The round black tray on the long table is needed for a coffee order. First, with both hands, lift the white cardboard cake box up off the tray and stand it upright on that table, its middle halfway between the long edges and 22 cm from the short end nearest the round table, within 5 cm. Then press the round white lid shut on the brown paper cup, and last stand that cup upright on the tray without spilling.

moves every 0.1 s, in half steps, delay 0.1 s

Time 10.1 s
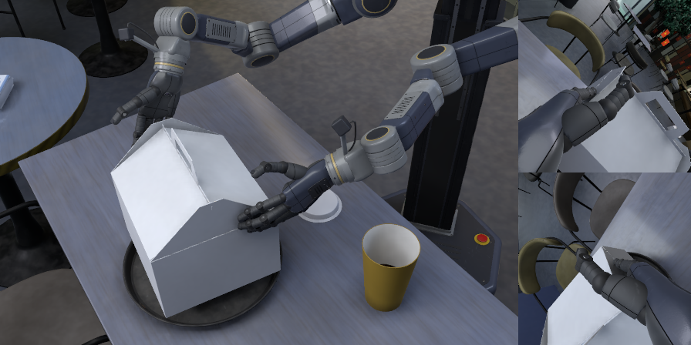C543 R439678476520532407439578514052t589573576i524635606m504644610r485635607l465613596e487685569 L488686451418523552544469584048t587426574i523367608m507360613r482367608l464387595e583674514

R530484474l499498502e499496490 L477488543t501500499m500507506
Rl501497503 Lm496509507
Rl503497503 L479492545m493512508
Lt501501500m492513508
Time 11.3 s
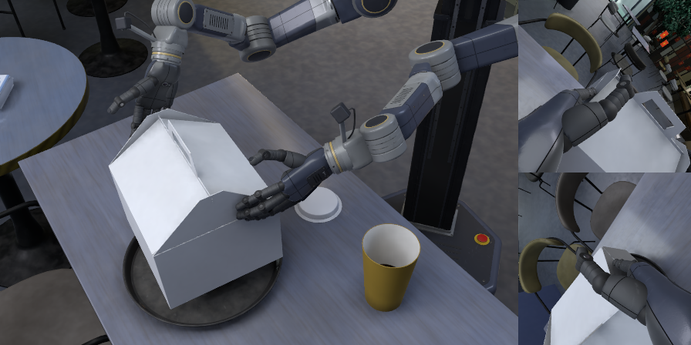C543 R438676480521532408439578514051t590573575i524634607m504644611r485635607l466612597e487684572 L486683455417523552544469584049t588427574i523367608m502360614r484368609l460388597e582675519

R503482554488494493500t500500501m498488508 L459486620t501500500m509513508e493494542
R500486558t499500501 L456488622m509513508l498504502e495492544
R500486560491496491500 L456490624506522506500e498494538
R498488560t500499500 L458492622t501501500l498503502e500496536
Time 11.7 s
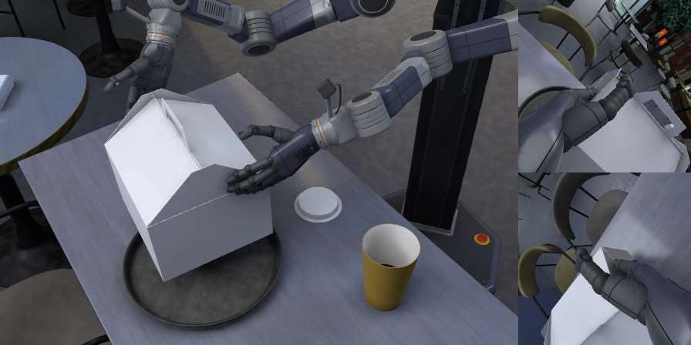C543 R433674497520532407439578514051t589572576i524633608m504643611r485635607l466612597e489685581 L481681472418523552545469584048t589427574i523367608m505360614r484369609l459389597e581675532

R498490562t500501500 L458494624504524506500m506513508l498503502
R498490562488496493500t499501499 L458494624m505513508l498504502
R496492562t500501499 L460494624m504513508l498504502
R496496562e506496526 L462496622m503513508
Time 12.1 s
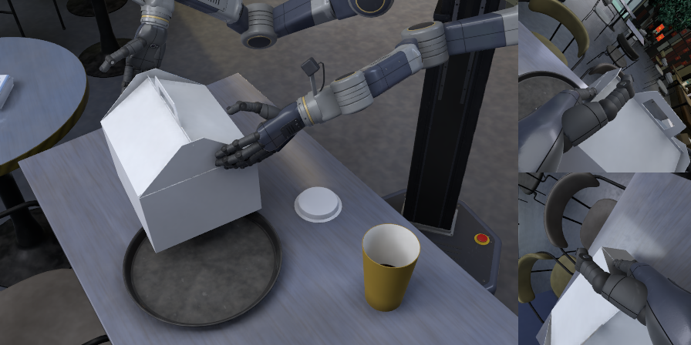C543 R427674515518532407439578515050t589573575i524633608m504643611r485635607l466612597e490685588 L476681490419523554546469583049t590428574i523367608m505360614r484369610l458390597e583676543

R496496562490496493500t500501500i498493506 L462500622506522506500m502513508l498503502
R494498564490498493500t500500499 L462502622m501512508
R494502562t501500499m497488508 L463502620504520506500
R494504562488496493500 L463504618
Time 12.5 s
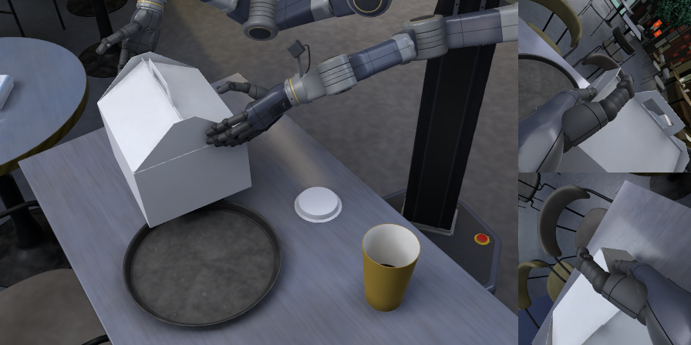C543 R421675534517532407439578516049t589573574i524632609m503642611r485635607l466612597e492683596 L470683508420522556548468582049t590428574i523367608m504360614r483369610l457391598e585677551

R494506562490498493500t500500499 L465508618504520504500e501490514
R494510560490498493500t500499500 L467512616m503512508e501490510
R495514556490498493500t500500501m497488508 L469514610504520506500m504512507r504509506e502496504
R497518550t499500501 L471516604m505512507
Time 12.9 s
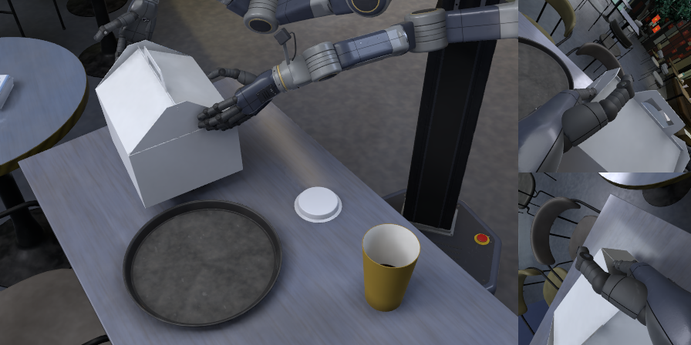C543 R416679551515532406439578516049t590573574i523632609m503642612r485634607l466612597e494680601 L465686525421523557549468581049t590428574i523367608m503360614r483369610l457391598e587676557

R500520540490498493500t499500501 L474520595r504509506
R500522534t500499501 L477522587m505513507
R505526524t500500501i498493505 L479524577502518506500m505513507
R507528514 L482524569m505513507
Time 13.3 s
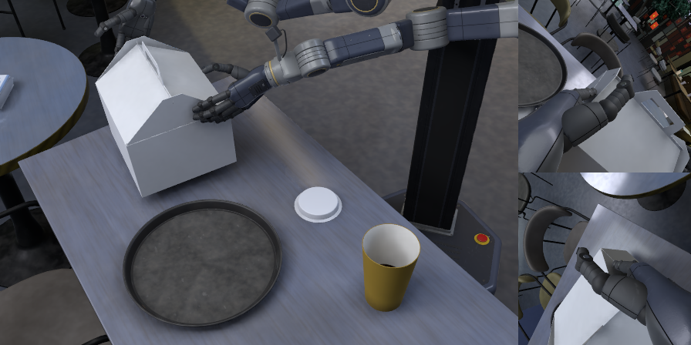C543 R412685564514531406440578517049t589572575i523631609m503642612r484634608l466612597e494679603 L461693537422522558551468580048t590428574i523368609m504362614r484370611l457392599e588677558

R510528503490498493500 L484524559m505512507
R510526495t501500500m497488508 L487520551m505511507
R515522489t501500499 L489516543
R515516485 L492512540m505510506
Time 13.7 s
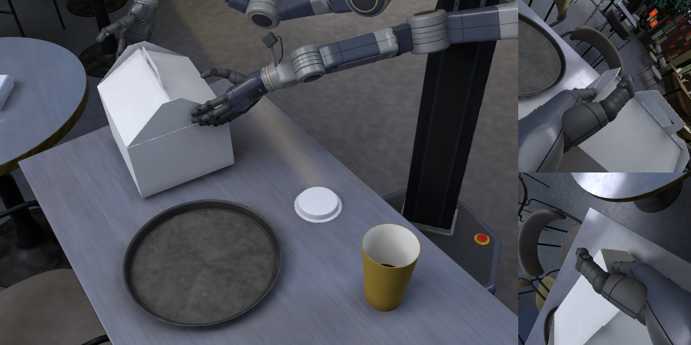C543 R411692569513531406440578518048t590573575i523630610m502641613r484633608l466611597e495681603 L460700541422523559551469580049t590428574i523368609m504362614r484370611l457392599e588679557

R517512483t501499499 L492508540502516504500m505510506r503509505
R517510483493496492500t501500499e498500496 L494508538m503510507
R513506491e498490500 L495510522504514502500m501509507
R508504502495498492500t500500501m497489507e494488498 L496508504504510502500m498509507
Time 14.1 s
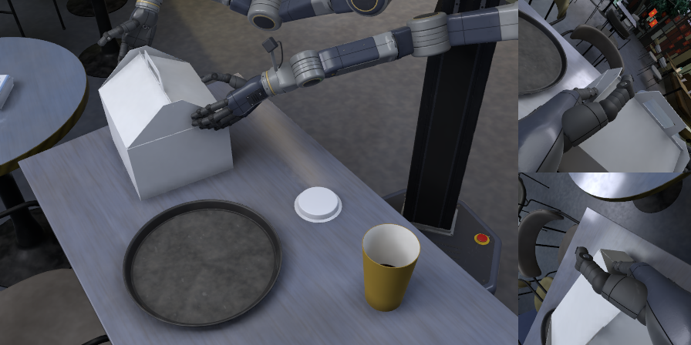C543 R411695570513532406439577518047t591572574i524630611m503640614r484632609l466611598e496681604 L460702541422523559552470580048t590428574i527369610m507362615r487371611l456392599e588680556

R505502512495502492500m497489506 L497506488504508502500i501500500m495510506
R501498520496502494500t500499501i498497502m497491505 L499506478504506502500i502499500m492506503
R496496530t500499501m499495503r498494503 L508502468m491501499r500503502
R494492538i500501500m499497502 L514496461t499500501m494495495
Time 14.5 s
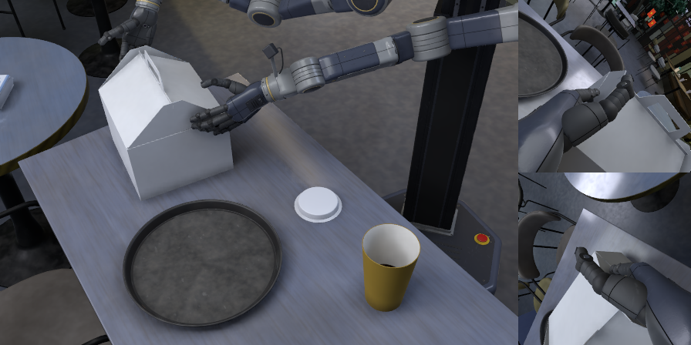C543 R410695574512531406441578518039t591572575i521622616m500629620r482623615l467609599e495678604 L460704537423522560553469579042t590428574i528371611m501371620r487379616l456393599e588682552

R496494528t499500501r499498501 L512492471m502493496
Lm505495498
R504498502 L504498498m505498499
Rt499500500 Lm503500500
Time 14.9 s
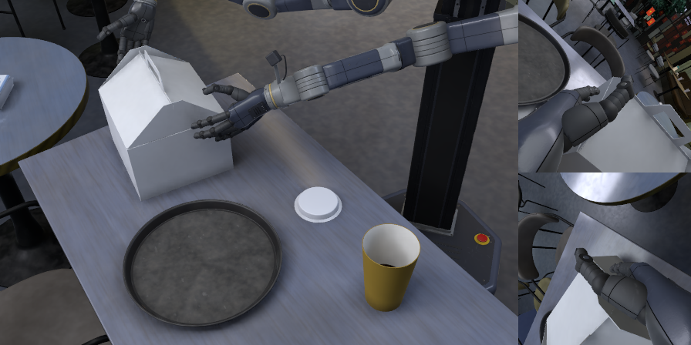C543 R409695578513530405442579517038t590572576i522623616m499627621r481620616l467608599e493674604 L461703532424521561554469578046t589428575i528371611m502363616r487380616l456393599e588683551

Lt500499499
Rt500501500
R506488502t499501499 L506500498498500498500
R510462505t500501499 L514502495494504498500
R516434503t501500499 L523504491490506495500
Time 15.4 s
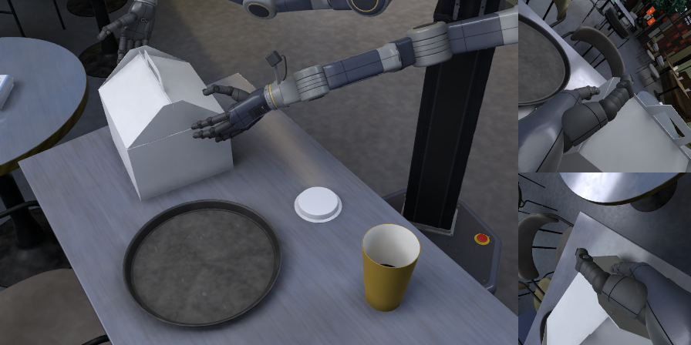C543 R409693578513530405442579517037t589573576i522623615m499627621r481620617l467608599e494673605 L462704532424523561554469578045t589427574i528371611m504363616r487380616l456393599e588684551

R524410497500500502500t500500499 L533508484482510493500
R529402488498496504500t500500499 L539508478477514491500
R532408476495490510500e498478508 L544510473475518488500
R530424464493484514500t500501500e502488504 L544512471473518488500
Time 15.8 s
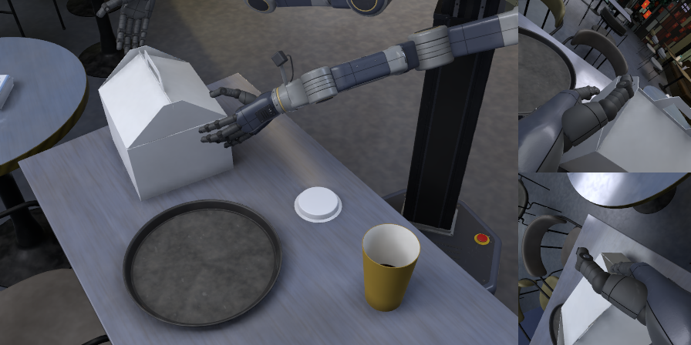C543 R414674577514530405439578516037t589573575i522623615m499627621r481620617l467608599e494670607 L469706528431536563559477577045t589427574i528371611m504363616r487380616l456393599e590688551

R529442456491482515500 L544514469471518488500
R527454448491480517500t500500499 L544514471469520486500e501508490
R528466444491480517500t501499500 L542512471471520486500
R530478440491482517500 L542512471471518486500
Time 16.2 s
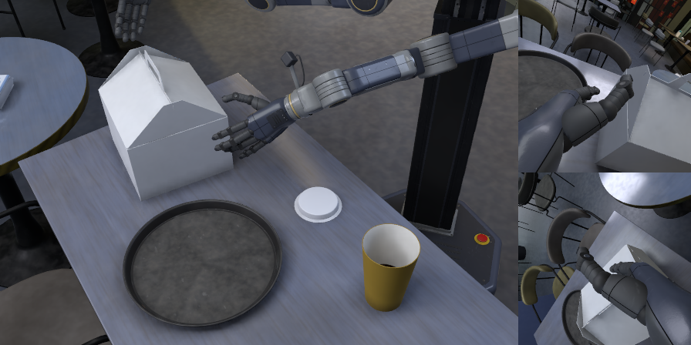C543 R420662566523527406429570502037t589573574i522623615m499627621r481620617l467608599e493672606 L479710521445557562568488572045t589427574i528371611m504363616r487380616l456393599e591691549

R530486436491482517500t500500501 L542514471471518486500
R530492434491480517500t500499500 L542514473471518488500
R532498432491478517500 L542516473471518488500
R535502428491478519500 L542516473471518486500
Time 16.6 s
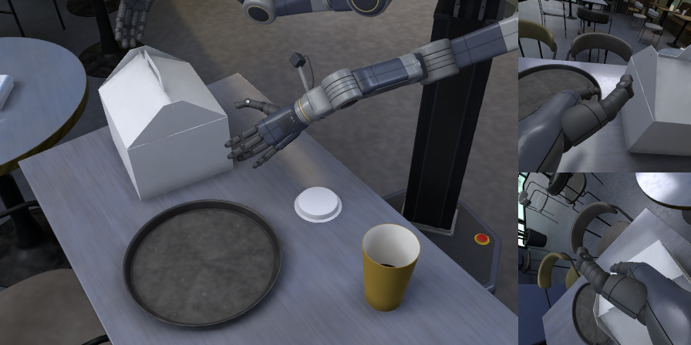C543 R426659551534524409421560487038t590572575i522623615m499627621r481620617l467608599e493680600 L488715514460575553577496564045t589427574i528371611m504363616r487380616l456393599e592694546

R537506426491480519500t499501501 L542516475471520486500
R539510424491480519500e506538474 L542518475471520486500
R541514424491480519500 L542520477471518486500
R545520423491478519500 L543520479471518488500t500501500
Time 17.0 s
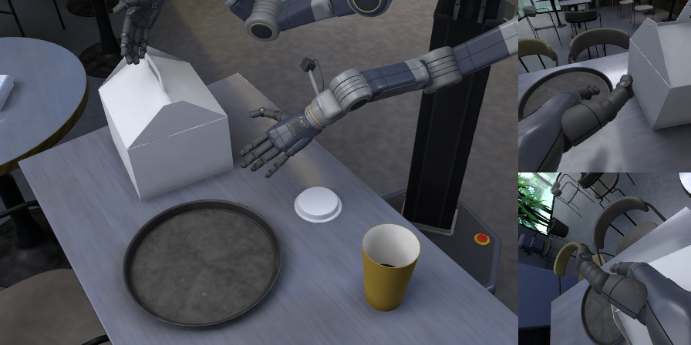C543 R434661535544524414416546470037t589573575i522623615m499627621r481620617l467608599e494689594 L498719507475589539585501552045t589427574i528371611m504363616r487380616l456393599e594698543

R549522421491478519500t501500499 L545522479471518488500e512518497
R553524421491480519500 L547524479471518486500
R561526422491480519500 L547528483471518486500t499499501
R567528424491480517500 L549532485473518486500
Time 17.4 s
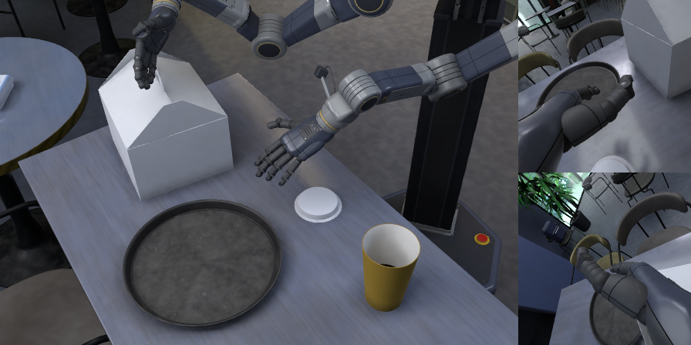C543 R446667517554526420417531454037t590573575i522623615m499627621r481620617l467608599e498699586 L508725501489597520592502540046t589428574i528371611m504363616r487380616l456393599e598703542

R570526430493482516500e528540476 L549532491475516488500
R570524442493484514500e527534484 L542530495479514491500t501500499
R559516460495488512500t500499500 L534524498484510493500
R542510475498492508500 L524516497490506495500
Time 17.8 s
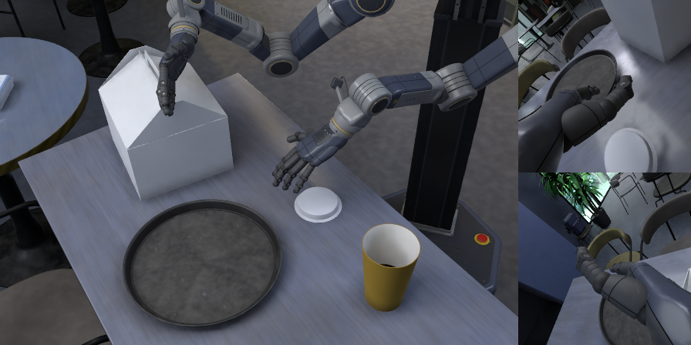C543 R461673503561529426421518441037t590573574i522623615m499627621r481620617l467608599e504707581 L518732498498600503596501529045t589427575i528371611m504363616r487380616l456393599e605710542

R521504489t500500501 L512506501
Rt499500501
hold
Rt500499500 L502500500498500500500
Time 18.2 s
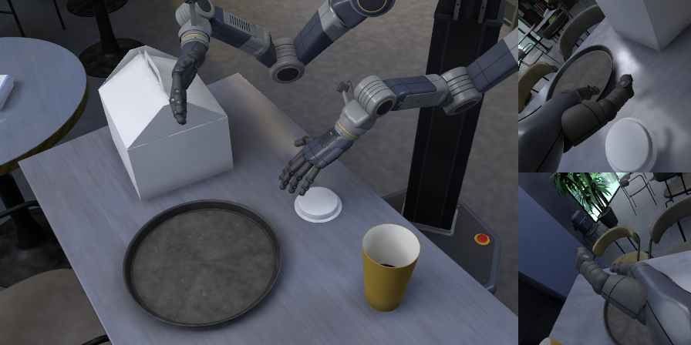C543 R464674500562529427422516440038t589572575i522623615m499627621r481620617l467608599e505708581 L520734498500600500596500527045t589427574i528371611m504363616r487380616l456393599e606711542

Rt499500500
L502498500500500500500
Rt499501500 L502498502t501501500
Rt499501499 Lt505518511i498500499
Lt500547528i496499499m500502498r500497497l501497498
